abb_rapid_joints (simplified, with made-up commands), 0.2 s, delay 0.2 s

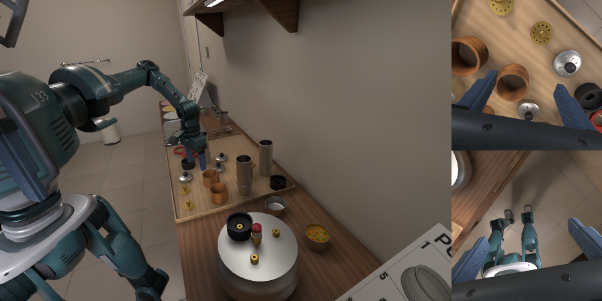R joints 129 47 -96 109 -57 103 -116, 369 -188 1244, 0 0 -100, 0 -100 0, 110. L joints 65 100 -88 133 78 -71 -85, 261 388 940, 0 0 -100, -86 52 0, 80. Torso joints 460. Base. Camera 613 -223 1364, -31 82 -48, 95 31 -8
T_ROB_R: MoveAbsJ [128.6,46.8,-95.5,108.6,-57.4,103.0,-115.8], v10, fine, tool0;
T_ROB_R: g_MoveTo 110.0;
T_ROB_L: MoveAbsJ [65.4,99.7,-88.0,133.2,77.6,-71.1,-85.4], v10, fine, tool0;
T_ROB_L: g_MoveTo 79.7;
Set_torso [460.0];
Set_base [0.0,0.0,0.0];

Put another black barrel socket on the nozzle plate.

T_ROB_R: MoveAbsJ [128.7,46.7,-95.5,108.4,-57.3,103.1,-115.8], v10, fine, tool0;
T_ROB_L: MoveAbsJ [63.0,114.7,-97.5,129.1,78.0,-58.5,-96.6], v300, fine, tool0;
Set_torso [458.9];
